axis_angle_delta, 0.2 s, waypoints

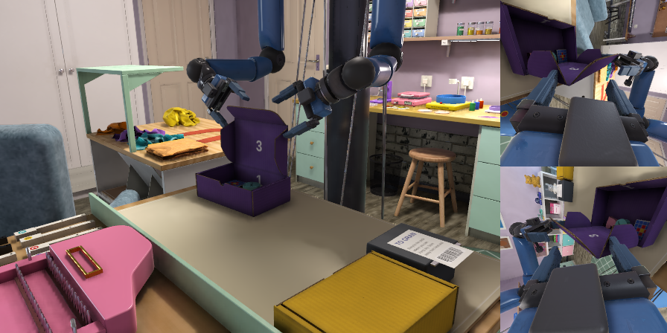R 448 -95 241, 21 84 -50, 23 -54 -81, 94. L 456 84 241, 13 -85 -51, -28 -52 81, 94. Base. Camera 1333 670 423, -75 -60 -29, -62 78 -3

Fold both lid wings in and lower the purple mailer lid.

right position: -0.4 0.5 -0.8; rotation: -0.46 -0.86 -0.23 8.7; gripper: 9.4
left position: -0.5 -0.5 -0.8; rotation: 0.37 -0.91 0.16 9.2; gripper: 9.4
base: 0.0 0.0 0.0
